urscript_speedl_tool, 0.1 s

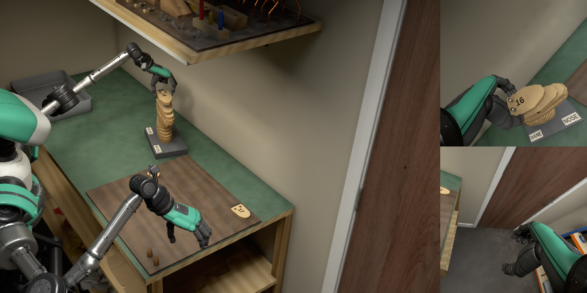R -57 970 995, 1 100 1, 100 -1 5, 61, tips 15 9 124, 21 85 126, 4 85 125, -12 86 122, -28 88 109. L -202 998 1876, 2 100 1, -94 3 -33, 48, tips 15 -13 124, 23 -77 125, 7 -76 125, -10 -43 56, -22 -42 51. Base. Camera 1248, 2 56 83, 100 -3 0

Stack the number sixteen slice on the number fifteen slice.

speedl(in_tool([0.000, 0.000, 0.000, 0.00, 0.00, 0.00]), a=5) # right
rq_move(90) # right
set_thumb([0.000, 0.000, 0.000]) # right
set_index([0.000, 0.000, 0.000]) # right
set_middle([0.000, 0.000, 0.000]) # right
set_ring([0.000, 0.000, 0.000]) # right
set_little([0.000, 0.000, 0.000]) # right
speedl(in_tool([0.002, 0.005, 0.068, 0.00, 0.00, 0.00]), a=5) # left
rq_move(166) # left
set_thumb([0.000, 0.000, 0.000]) # left
set_index([0.000, 0.000, 0.000]) # left
set_middle([0.000, 0.000, 0.000]) # left
set_ring([0.000, 0.000, 0.000]) # left
set_little([0.000, 0.000, 0.000]) # left
set_base([0.000, 0.000, 0.00])
